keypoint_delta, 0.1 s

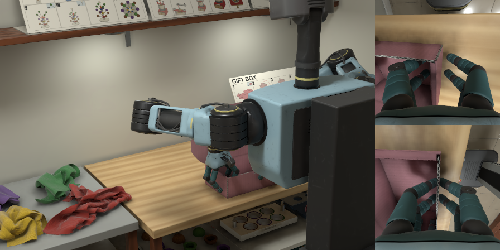R 237 775 1725, -3 100 5, 53 5 -85, 0, tips 18 -4 130, 19 8 130, -19 7 130, -19 -5 130. L 94 787 1679, 14 99 9, -85 17 -49, 31, tips 18 24 130, 19 -23 130, -19 -23 130, -19 22 129. Base. Camera 827, -1 32 95, 100 3 0

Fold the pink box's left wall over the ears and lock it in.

R500504500499501500499501500t500524484i500463472m500464472r500533476 L499502500495500497506498504t500503501i500495502m500495502r500505502 B500500500
